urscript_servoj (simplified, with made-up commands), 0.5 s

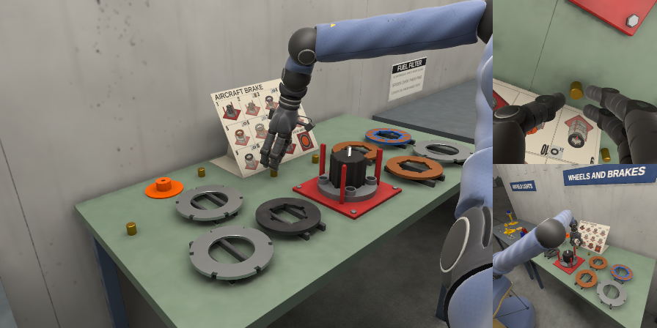R joints 15 122 -17 111 -64 22 29, 550 -729 50, 24 -3 -97, 14 99 0, 25, tips 0 -25 177, 15 23 178, -15 23 178. Torso joints 304. Base. Camera 236 286 513, 34 -85 -41, -93 -35 -4
servoj([0.2657, 2.1266, -0.2950, 1.9398, -1.1257, 0.3866, 0.5101])
rq_move(212)
set_thumb([0.000, -0.025, 0.177])
set_index([0.015, 0.023, 0.178])
set_middle([-0.015, 0.023, 0.178])
set_torso([0.304])
set_base([0.000, 0.000, 0.0000])

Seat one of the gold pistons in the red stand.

servoj([0.2695, 2.1006, -0.3211, 1.9557, -1.1107, 0.3473, 0.5167])
rq_move(213)
set_base([0.000, 0.000, -0.0002])
